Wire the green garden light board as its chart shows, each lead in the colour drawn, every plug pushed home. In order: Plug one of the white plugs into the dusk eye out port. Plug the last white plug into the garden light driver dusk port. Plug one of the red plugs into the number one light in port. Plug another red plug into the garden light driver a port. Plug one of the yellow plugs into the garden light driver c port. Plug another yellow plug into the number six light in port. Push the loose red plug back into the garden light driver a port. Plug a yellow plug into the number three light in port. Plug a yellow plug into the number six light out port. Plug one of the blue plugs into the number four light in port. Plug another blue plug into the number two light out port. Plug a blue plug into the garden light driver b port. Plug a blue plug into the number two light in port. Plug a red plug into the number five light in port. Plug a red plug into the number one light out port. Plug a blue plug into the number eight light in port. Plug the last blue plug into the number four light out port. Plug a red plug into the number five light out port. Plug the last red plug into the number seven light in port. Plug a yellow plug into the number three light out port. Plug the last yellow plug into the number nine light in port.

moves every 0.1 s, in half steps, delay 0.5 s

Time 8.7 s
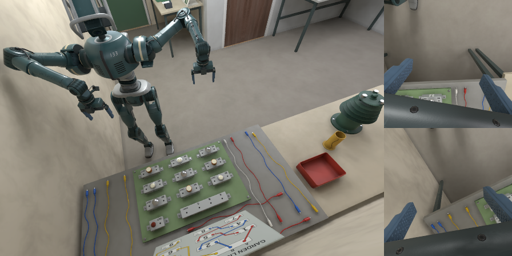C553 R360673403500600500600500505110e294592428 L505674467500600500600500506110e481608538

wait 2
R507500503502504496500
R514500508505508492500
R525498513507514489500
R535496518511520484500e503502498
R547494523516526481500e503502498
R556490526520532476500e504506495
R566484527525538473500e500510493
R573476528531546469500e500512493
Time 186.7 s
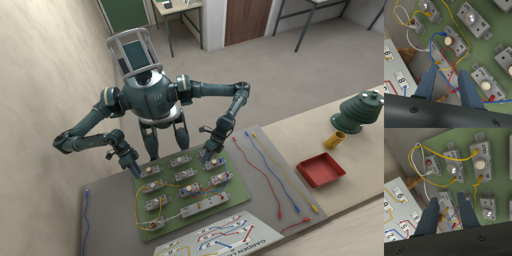C553 R419694327528584453476554581030e331665360 L501694340457579457551561561035e556665432

R450484533491434543500
R448482537491434543500
R443482537492438540500
R443480537493444535500
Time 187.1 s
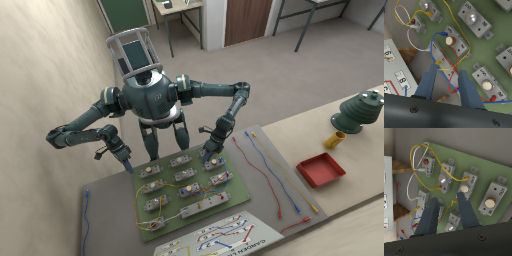C553 R410691330523586455433547557030e324660364 L501694340457579456551561561035e556665432

R447482535496454528500
R467490523499472517500
hold
R500500500
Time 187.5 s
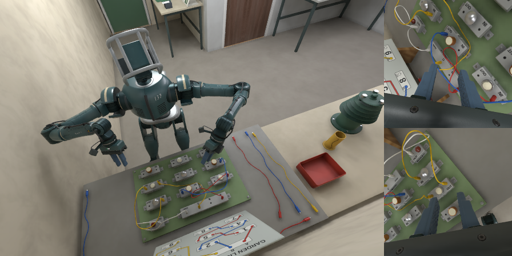C553 R398687338515589458402520508030e318657370 L501694340457579456551561561035e556665432

hold
hold
hold
B500501495
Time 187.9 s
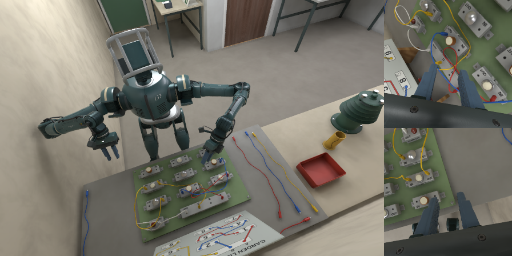C553 R388684345511590458403501475030e311657377 L501694340457579456551561560035e556665432

B500503482
B501506464
B502508447
B502510438
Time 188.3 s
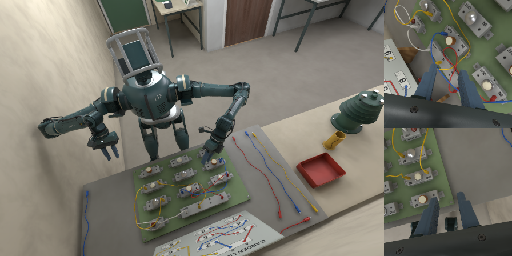C553 R388684345511591459403500475030e311657376 L501694340457579456551561561035e556665432

B502510437
B501509444
B501507456
B501504475
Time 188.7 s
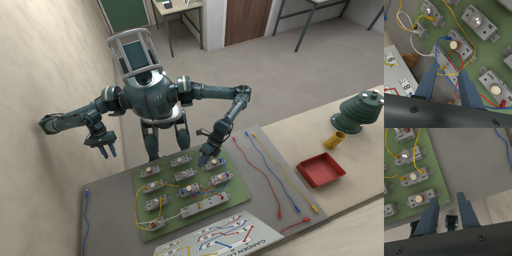C553 R383684348508590458402500482030e308657382 L495694335454579459555561557035e556665425

B501501490
B502498490
B504497479
B507496466
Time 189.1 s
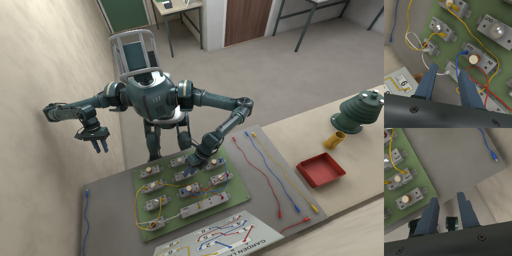C553 R370684356501590457400500499030e302657403 L478694324448579468564561547035e554665402

B509494454
B511493444
B513492435
B514491429
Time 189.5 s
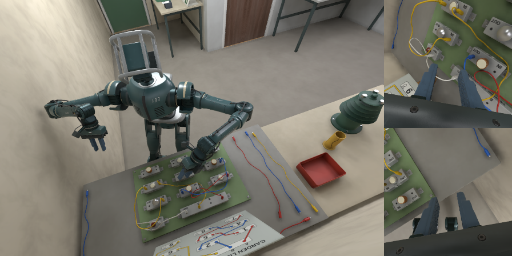C553 R366684358499590457400500503030e301657409 L473694321446579470566561544035e552665394

B515490423
B516490420
B516490418
B515490419
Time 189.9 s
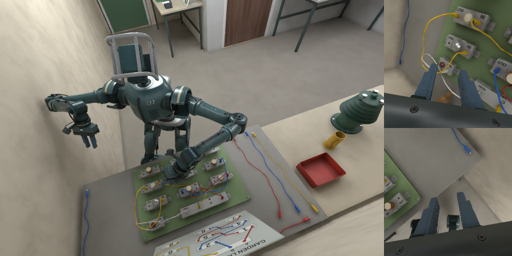C553 R351684364493590458401500517030e294657422 L451694313443579478571561534035e541665376

B515490421
B515491425
B514491431
B512492438
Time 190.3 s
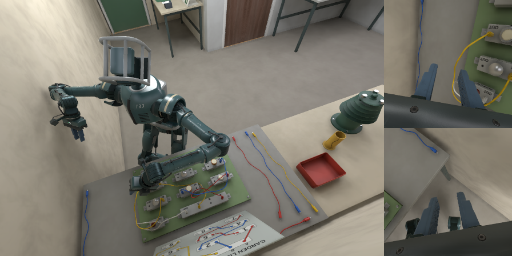C553 R328684377484590461408500539030e286657446 L415694305439579491577561517035e518665348

B510493448
B508495458
B506497469
B504498480
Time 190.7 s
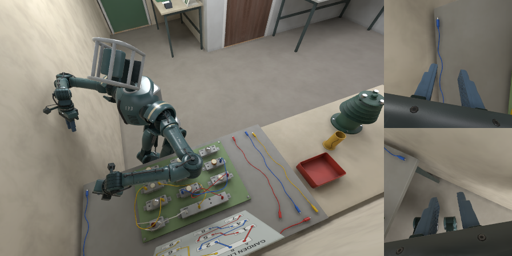C553 R312684394476590465417500556030e284657473 L382694305439579504579561502035e487665324

hold
hold
hold
hold
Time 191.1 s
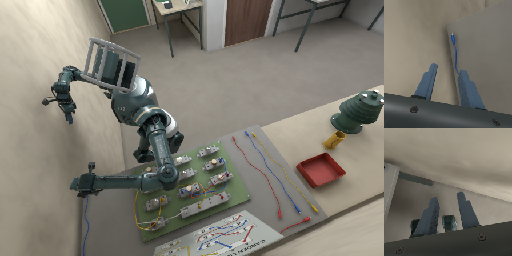C553 R300684410471590469428500569030e286657491 L355694311440579514578561488035e463665312

hold
L496504500502498499500
L476526507514492496500
L455550514529486494500
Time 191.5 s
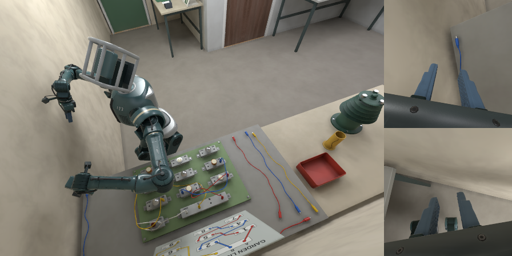C553 R299684412470590470430500571030e287657495 L351694312440579515578561486035e458665310

L440568521545478489500
L435572521553472484500
L436572523558468480500
L438570522559468478500
L440570521559470473500
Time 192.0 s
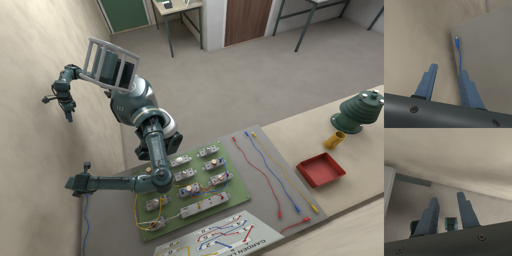C553 R299684412470590470430500571030e287657495 L351695312441579515578561488035e456665309

L440572521557472470500e417534502
L446578519551474469500e415536508
L455584514542478472500
L472582508526486484500
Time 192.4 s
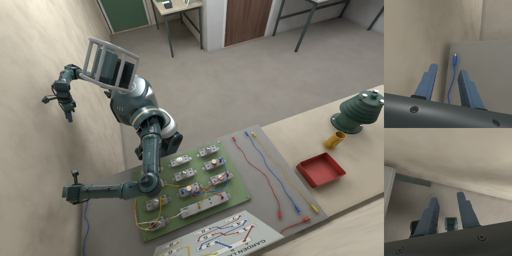C553 R299684412470590470430500571030e287656495 L336710317445576534583549526035e442670306

L490572504510494494500
L498544501
L500516500500500500500
hold
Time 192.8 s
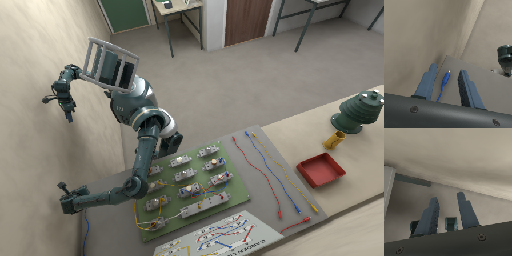C553 R299684412470591470430500571030e287657495 L325724321450569552582519554035e425677306

hold
hold
hold
hold
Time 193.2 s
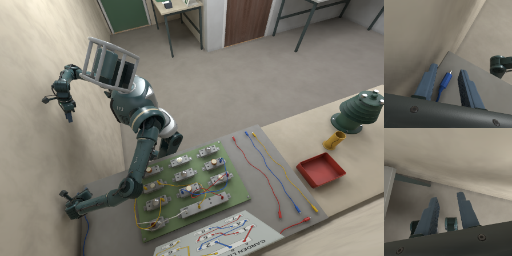C553 R299684412470591470430500571030e287656495 L321740323453566559578500562035e417685309

L502500499
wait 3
L502512499
L503524501500498500500
L503532501
L500530500
L500524500
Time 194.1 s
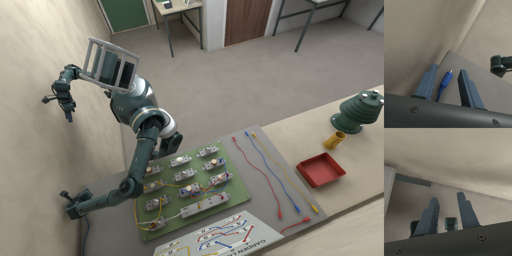C553 R299684412470591470430500571030e287656495 L321740322453566559578500562035e418685309

L500518500
hold
hold
hold
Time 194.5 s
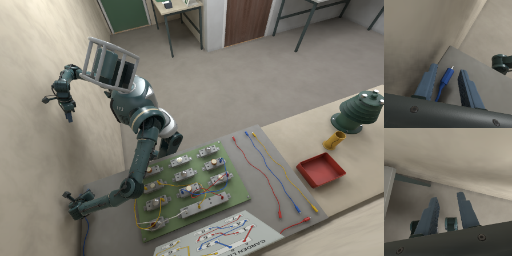C553 R299684412470591470430500571030e287656495 L321745322452566558578500563035e418687309

L500504500500500500465
hold
hold
hold
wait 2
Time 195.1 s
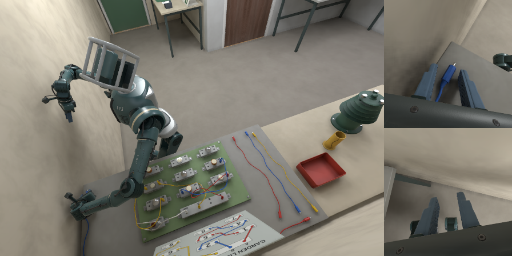C553 R299684412470590470430500571030e287656495 L321748322452565559578500563035e417689310

L497484499498500501500
L497450499495502503500e510466489
L498422504484510512500
L501418509466520525500
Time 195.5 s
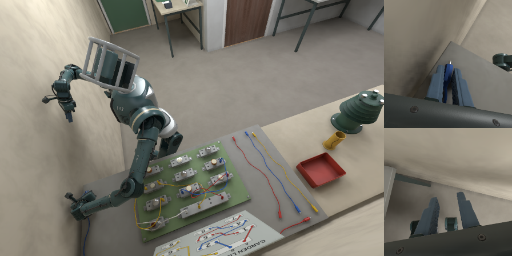C553 R299684412470590470430500571030e287656495 L322748322452565559578500563014e417689310

L499432514453530534500
L499442522446534538500
L498452527444536535500
L499456529443536533500e516464495
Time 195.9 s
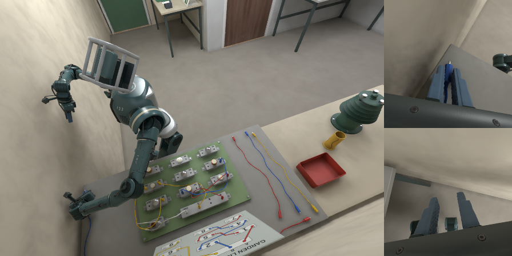C553 R299684412470591470430500571030e287657495 L321746322452566558578501563012e418687309

L497462530442538528500
L499464529440540525500
L499466529438540522500
L499468529438540522500
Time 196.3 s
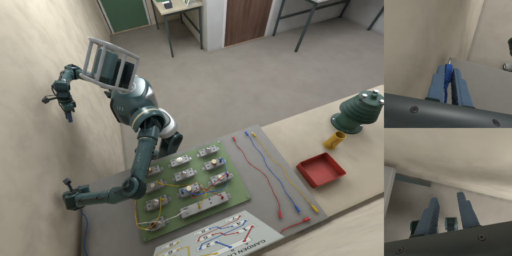C553 R299684412470591470430500571030e287657495 L321729325447571546584536541012e425678307

L498468532438540517500
L499468533437540513500e485460502
L499466533435540509500
L501466532436540507500
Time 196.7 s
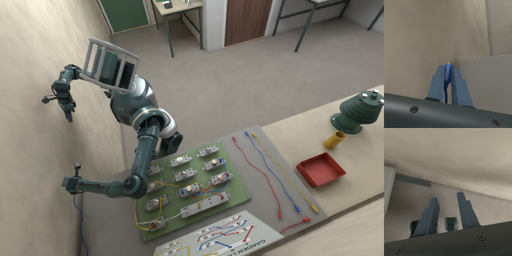C553 R299684412470591470430500571030e287657495 L321721331442576530579562497012e427671306

L500466535437538504500
L500462538437538501500
L501460539442536498500
L502458541449532496500
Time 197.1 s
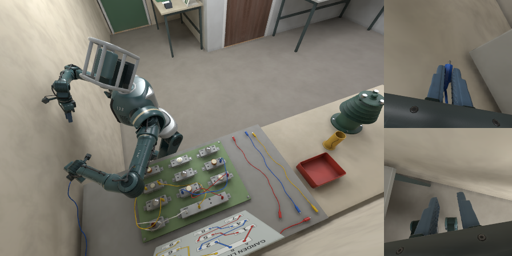C553 R299684412470591470430500571030e287657495 L320714337438578512563558448012e426665306

L501468532462522495500e465454519
L499484517482510497500
hold
hold
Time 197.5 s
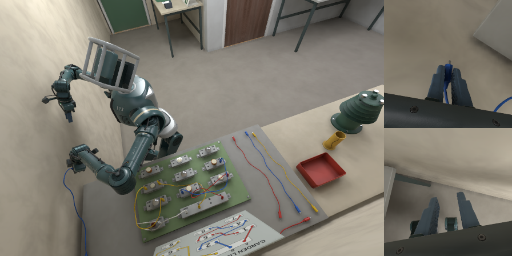C553 R299684412470591470430500571030e287657495 L320706345436577494540526412012e419657308

hold
hold
hold
hold
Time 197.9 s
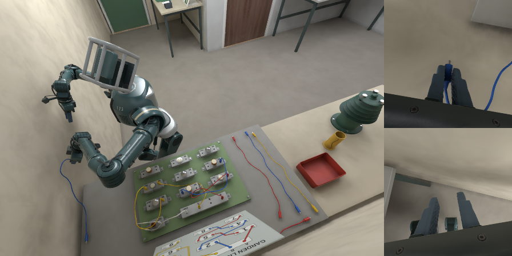C553 R299684412470590470430500571030e287657495 L320700352437576483525500403012e412648311

hold
B500500502
B499502509
B497504520
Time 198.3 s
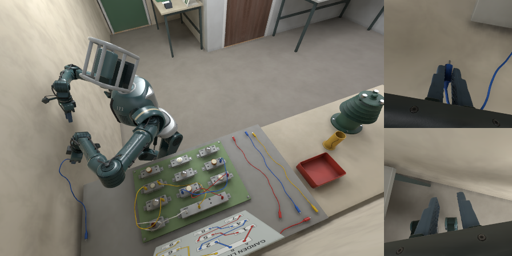C553 R299684412470591470430500571030e287657495 L320700351437576483525500403012e412648311

B495506532
B493508543
B492510554
B491512563
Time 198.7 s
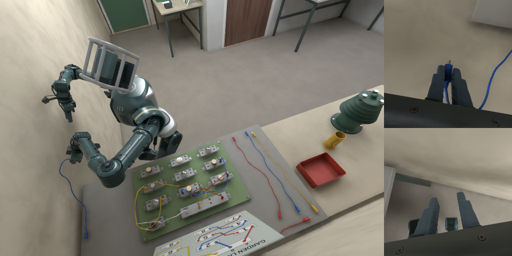C553 R299684412470591470430500571030e287657495 L320700351437576483526500403012e412648311

B490513570
B489514575
B488514579
B488514581
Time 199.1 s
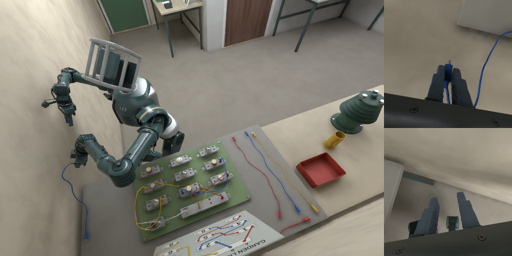C553 R304684403473591467424500565030e286657484 L331700344438576478534500406012e425648312

B488514581
B488514579
B489514575
B490513569
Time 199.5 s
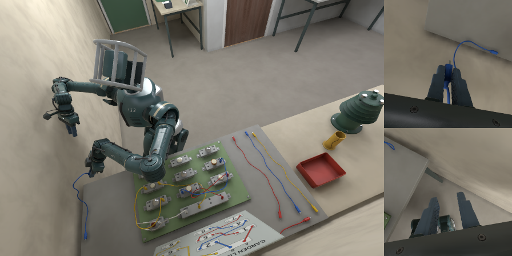C553 R319684382480591463413500549030e285657458 L357700329444576467551500414012e456648317

B491512562
B492510554
B494508544
B496506532
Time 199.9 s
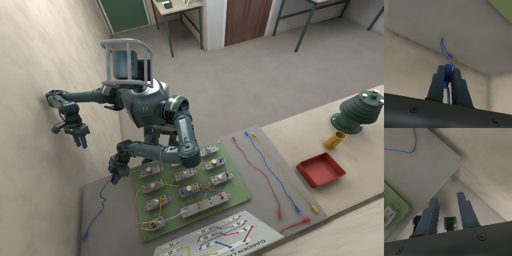C553 R342684362489591459404500527030e291657428 L391700320453576454570500429012e490648331

B497504521
B499501510
B500499512
B502497526
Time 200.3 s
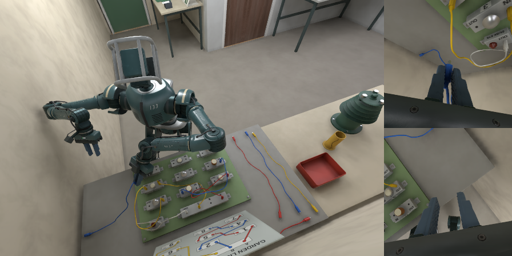C553 R363684350496591458400500509030e301657405 L419700318462576446582500443012e514648347

B504496544
B505495558
B506495563
B505494561
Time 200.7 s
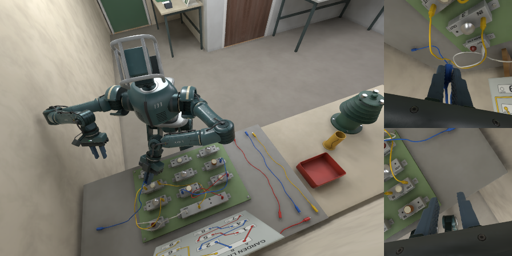C553 R371684347499591458400500502030e305657398 L429700318466576444586500449012e523648354

B504495551
B503497537
B502499517
hold
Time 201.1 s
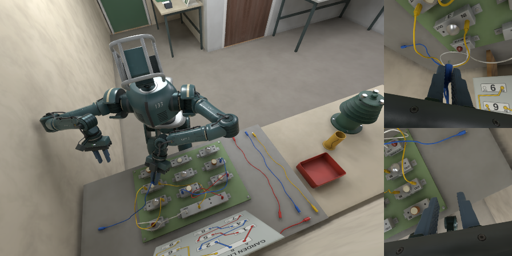C553 R380684339504591458400500491030e309657383 L441700317473576441591500458012e530648363

hold
hold
hold
hold
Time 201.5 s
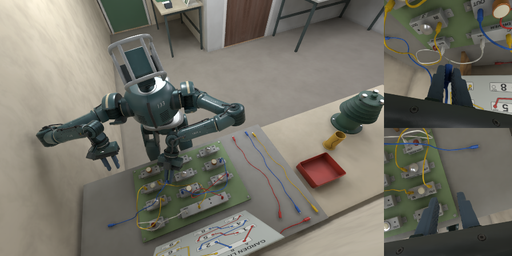C553 R393684331510591459403500476030e316657363 L457700319482576437596500473012e538648377

hold
R489524474501514502500 L491500496
R479548447501530506500 L482500490
R472566428502544508500 L475500487
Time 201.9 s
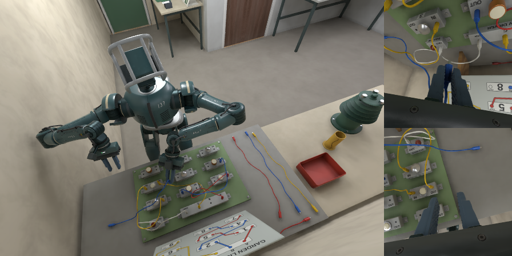C553 R394684331511591459403500475030e317657362 L457700319482576437596500473012e538648377

R470568425499554510500 L477500489
R467568424496564512500 L480500491
R467564427492568514500 L483500492
R467564427488568515500 L489500493
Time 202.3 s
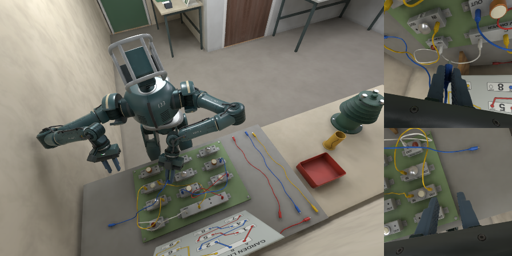C553 R393687327507591459402499482030e317657362 L456700318482576437596500473012e538648377

R468562428484566512500
R470562429477564509500e546524467
R470562429473562510500e546524472
R471566426470558509500
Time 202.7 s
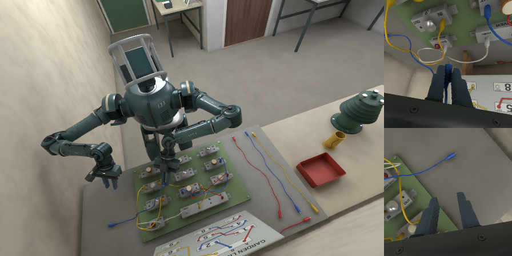C553 R386701312483590460403492522030e322662356 L452700316482576437596500473012e533648373

R471570426470554509500
R472572432472548512500
R476576442477542516500
R485576465486530516500
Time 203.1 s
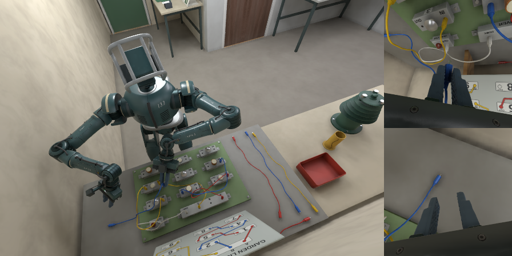C553 R379714297458583464424490565030e332667348 L451700315482576437596500473012e532648372

R493570485494518513500
R497542499500508507500
R500516500
hold
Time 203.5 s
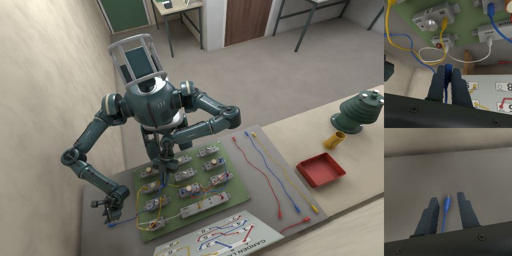C553 R373729283438572468454500589030e344674342 L451700315482576437596500473012e532648372

hold
R502512499500502500500
R503524498500504500500
R504532500500504500500
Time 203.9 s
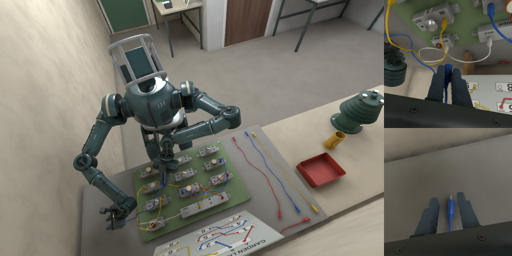C553 R371740280429566474465500594030e354683340 L451700315482576437596500473012e532648372

R503530501
R500524500
R500518500
R500510500
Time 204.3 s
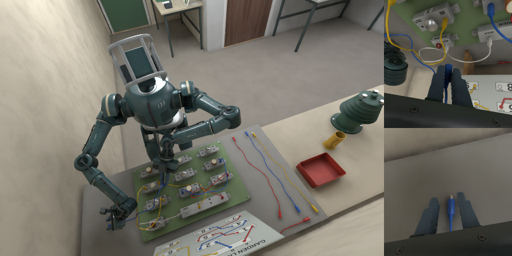C553 R372742280429566475466500594030e355683340 L451700315482576437596500473012e532648372

hold
hold
R500504500500500500470
hold
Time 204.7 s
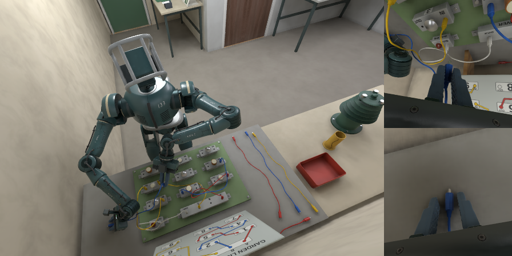C553 R372748280429566476467500595030e358687340 L451700315482576437596500473012e532648372

hold
hold
hold
hold
R498498501
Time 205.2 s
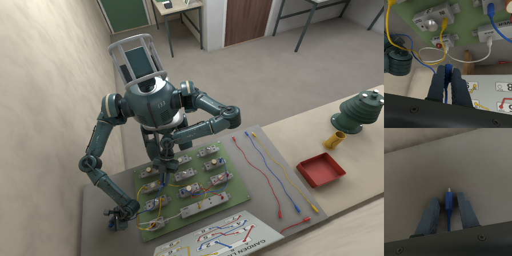C553 R372748280429565475467500595028e358687340 L451700315482576437596500473012e532648372

R500464500499496494500e476470499
R501422497496492490500
R502388496494488487500
R503378498492486486500
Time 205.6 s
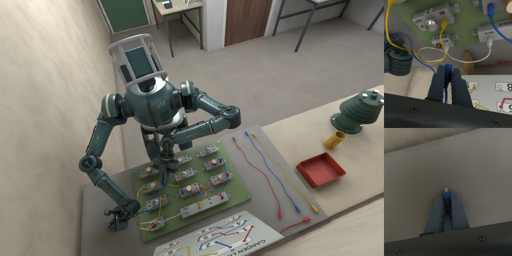C553 R372748280428565475467500595012e358687340 L451700315482576437596500473012e532648372

R504372495489484486500
R505370497490484487500 L504500500
R512372504490484487500 L535500492502506499500
R524376516489482486500e467444518 L569500483505516497500e556508545
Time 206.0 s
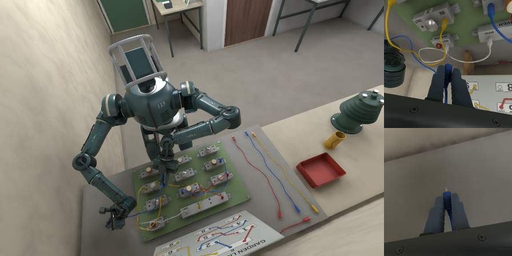C553 R372738279433568471464504593012e354682340 L451700315482576437596500473012e532648372

R547400542488480481500 L600502476507526496500e573514565
R569426566491482475500e481460514 L611500474506532494500e573520573
R585462584497488469500e492462510 L619502471506538494500e565530571
R591488594501496464500e503462505 L619502471506542494500e547530558
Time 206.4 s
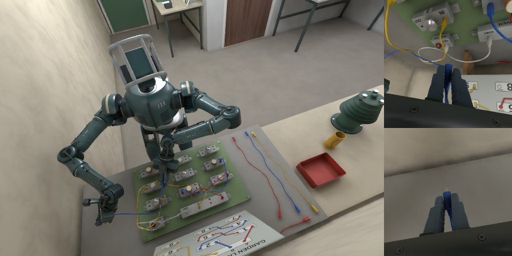C553 R374711279444572459454514588012e343670343 L451700315482576437596500473012e532648373

R594504599505510459500e516462499 L620506470507546496500
R594506599507522454500e524476493 L614514472505546497500
R594506595508530453500e535480488 L603542476503546498500
R597508588508534453500e541478486 L583572482501544497500
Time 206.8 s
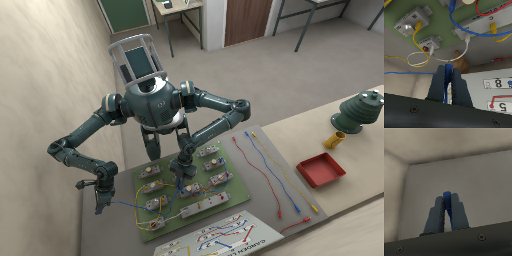C553 R385692289462576447446529579012e337660346 L472700310473579445589499455012e545651384

R603506575505540455500e558482480 L552594489499538498500
R608502560503542458500e574490475 L520602497500528500500
R612502541499542461500 L503596501500518500500
R613502524496542463500 L498580501500510500500
